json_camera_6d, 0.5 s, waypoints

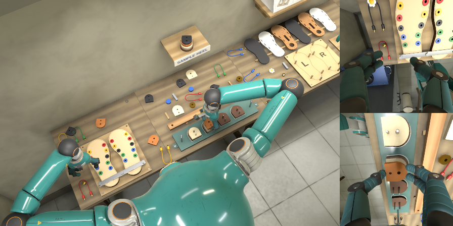R 184 43 1556, 5 45 89, -47 -78 42, 42, tips 0 -31 145, 12 28 146, -12 29 147. L -349 235 1406, 6 46 88, 95 -29 9, 59, tips 0 39 146, 12 -37 147, -12 -38 147. Base. Camera 1475, -6 -47 -88
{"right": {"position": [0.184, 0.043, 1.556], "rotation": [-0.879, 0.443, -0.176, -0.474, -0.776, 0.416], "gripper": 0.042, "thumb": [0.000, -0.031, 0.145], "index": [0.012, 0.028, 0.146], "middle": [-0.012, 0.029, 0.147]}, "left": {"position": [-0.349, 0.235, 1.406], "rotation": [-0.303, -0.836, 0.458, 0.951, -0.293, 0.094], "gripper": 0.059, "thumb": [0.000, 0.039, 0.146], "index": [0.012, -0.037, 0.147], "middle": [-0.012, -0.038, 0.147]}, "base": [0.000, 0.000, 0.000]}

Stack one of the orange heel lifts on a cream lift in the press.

{"right": {"position": [0.185, 0.048, 1.567], "rotation": [-0.879, 0.443, -0.176, -0.474, -0.776, 0.416], "gripper": 0.028, "thumb": [0.000, -0.022, 0.143], "index": [0.012, 0.021, 0.145], "middle": [-0.012, 0.020, 0.145]}, "left": {"position": [-0.349, 0.235, 1.406], "rotation": [-0.303, -0.836, 0.458, 0.951, -0.293, 0.094], "gripper": 0.059, "thumb": [0.000, 0.038, 0.145], "index": [0.012, -0.037, 0.147], "middle": [-0.012, -0.037, 0.147]}, "base": [0.000, 0.000, 0.000]}
